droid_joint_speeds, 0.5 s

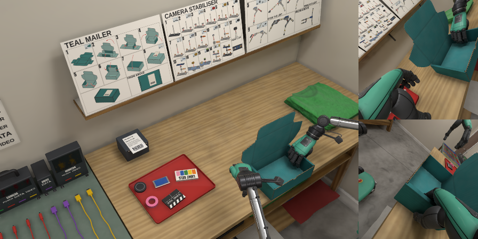R joints 58 35 -65 72 96 -67 -67, 511 -108 860, -1 0 -100, -2 100 0, 6, tips 15 47 123, 21 67 125, 4 68 124, -13 66 121, -27 68 109. L joints 22 63 -16 111 74 -58 -10, 498 272 1000, 12 -8 -99, -81 56 -14, 74, tips 15 -2 124, 21 -91 126, 4 -91 125, -13 -92 122, -27 -93 108. Torso joints 320. Base. Camera -29 888 2019, 63 -40 -66, -55 -83 -2

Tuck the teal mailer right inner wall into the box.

[0.01, -0.02, 0.00, -0.02, 0.00, 0.00, 0.00, 1.00, 0.000, 0.000, 0.000, 0.000, 0.000, 0.000, 0.000, 0.000, 0.000, 0.000, 0.000, 0.000, 0.000, 0.000, 0.000, 0.01, -0.01, 0.00, -0.02, 0.01, 0.00, -0.02, 0.23, 0.000, 0.000, 0.000, 0.000, 0.000, 0.000, 0.000, 0.000, 0.000, 0.000, 0.000, 0.000, 0.000, 0.000, 0.000, 0.000, 0.064, 0.110, -0.095]
